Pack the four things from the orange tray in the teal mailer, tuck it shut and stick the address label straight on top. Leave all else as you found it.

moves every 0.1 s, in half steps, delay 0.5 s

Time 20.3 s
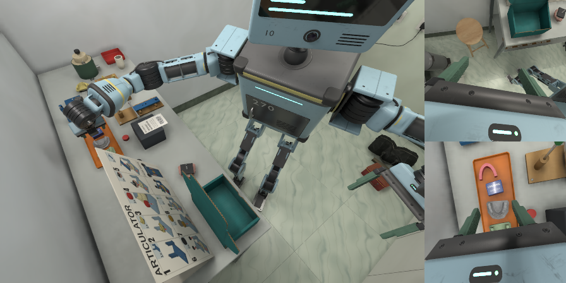C553 R371672392467587537575500566070e434629434 L596624292451586487475500597110e687612323

R473546538502492502500
R482542521500496502497
R488534510
R495520505500500500497
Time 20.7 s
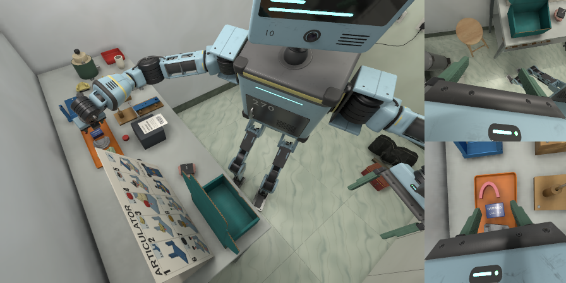C553 R362680407460585536567500574064e434630445 L596624292451586487475500597110e687612323

hold
R500500500500500500497
hold
R500500498500500500497
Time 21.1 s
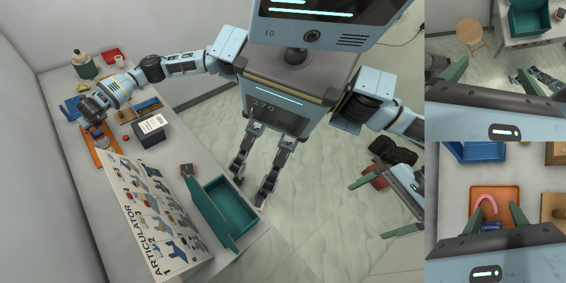C553 R358688412458584535565501576058e434632448 L596624292451586487475500597110e687612323

hold
R500498500500500500497
Re498494500
R500500500500500500497
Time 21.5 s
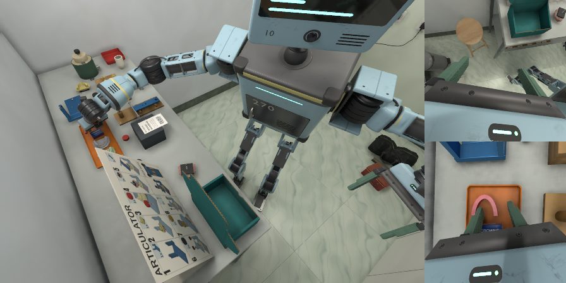C553 R357690413458584535565501576052e435633447 L596624292451586487475500597110e687612323

hold
R500502500500500500497
R500500500
R500500500500500500497
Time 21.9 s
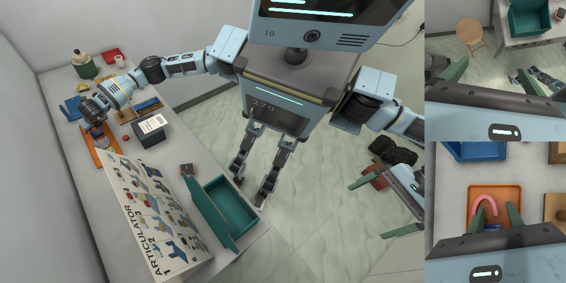C553 R357689413458584535564500576046e435633447 L596624292451586487475500597110e687612323

hold
R500500500500500500497
hold
R500500500500500500497
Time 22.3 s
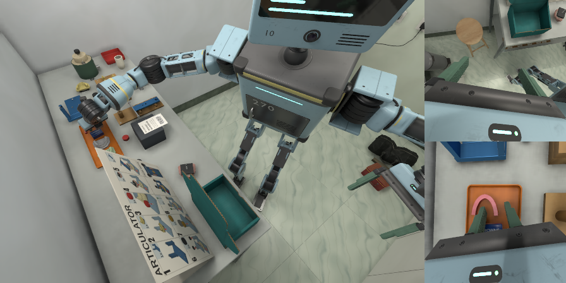C553 R357689413458584535564501576040e434632447 L596624292451586487475500597110e687612323

hold
R500500500500500500497
hold
R500500500500500500497
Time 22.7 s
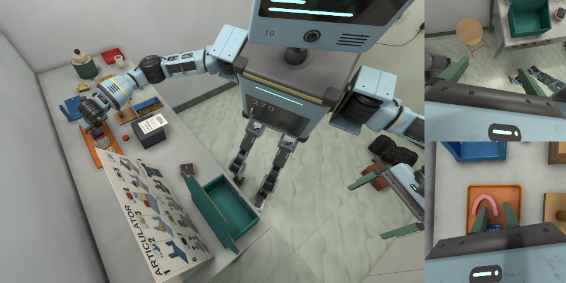C553 R357689413458584535564501576034e434632447 L596624292451586487475500597110e687612323

hold
R500500500500500500497
hold
R500500500500500500497
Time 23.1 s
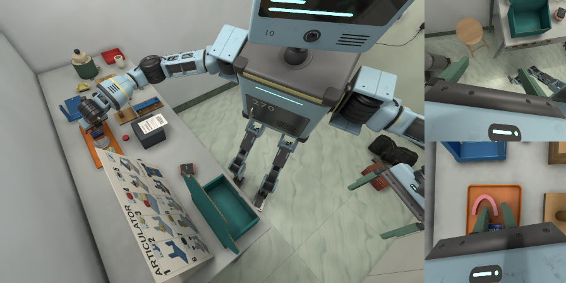C553 R357689413458584535564501576028e434632447 L596624292451586487475500597110e687612323

hold
R500500500500500500497
hold
R500500500500500500497
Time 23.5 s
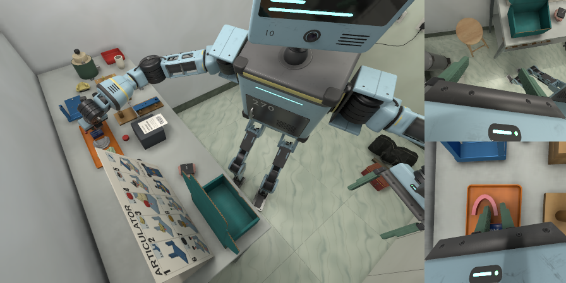C553 R357689413458584535564501576022e434632447 L596624292451586487475500597110e687612323

hold
R500500500500500500497
hold
R500500500500500500497
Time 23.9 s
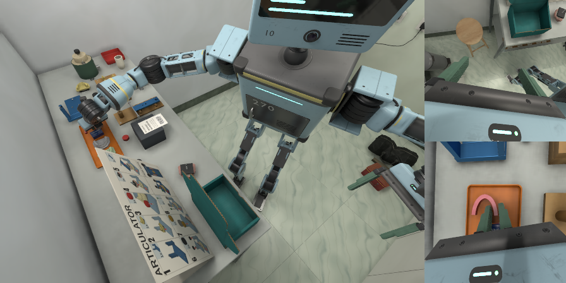C553 R357689413458584535564501576016e434632447 L596624292451586487475500597110e687612323

hold
hold
hold
hold
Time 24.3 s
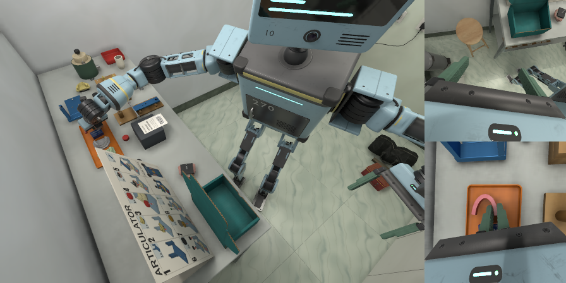C553 R357689413458584535564501576010e434632447 L596624292451586487475500597110e687612323

R500472500
R500442500500498500500
R500418500500496500500
R502410500500494498500
R513404492500488498500
R527408486500482498500
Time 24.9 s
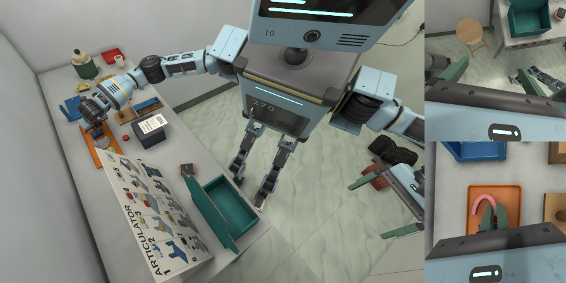C553 R357689413458584535564500576009e434632447 L596624292451586487475500597110e687612323

R546428477498474498500
R560450469499468496500
R571470465499464494500
R573484464497464493500
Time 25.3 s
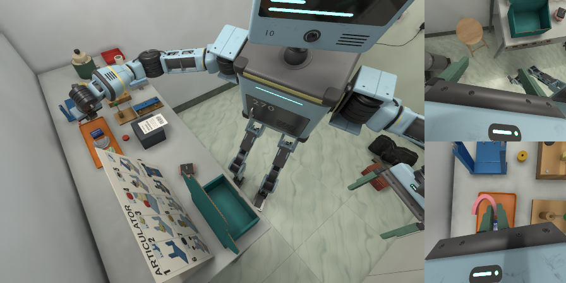C553 R358671413457584533561500579009e434627450 L596624292451586487475500597110e687612323

R575490462497464493500
R578492460499464494500
R582494457499464496500
R585496455499464496500
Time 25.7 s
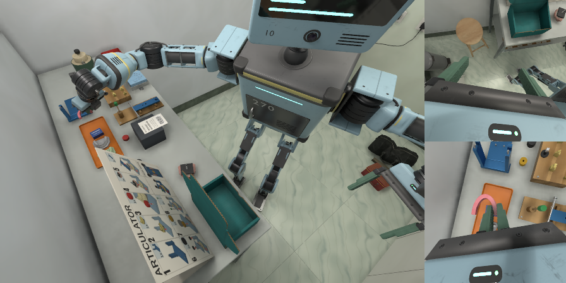C553 R369656407453585523543500590009e434622458 L596624292451586487475500597110e687612323

R587498454499464496500
R589500452498466498500e499494496
R593500451500466498500
R595500451500466500500
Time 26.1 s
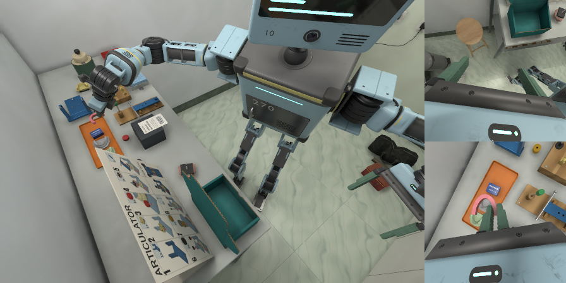C553 R386654398452587509517500599009e436620464 L596624292451586487475500597110e687612323

R595502451500468500500
R595504453500470498500
R595504455500472498500
R595504455500476500500
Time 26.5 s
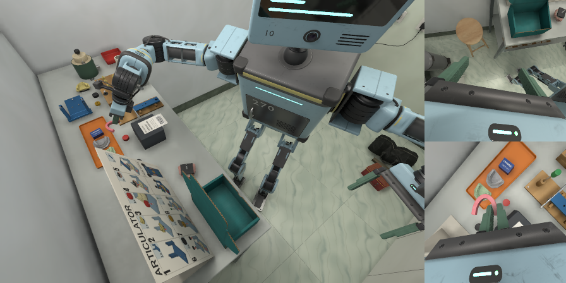C553 R408653386453588494487500599009e436619465 L596624292451586487475500597110e687612323

R596506457500478500500e494512438
R598508460500480498500
R598508462500484498500
R600510462500486500500e502510413
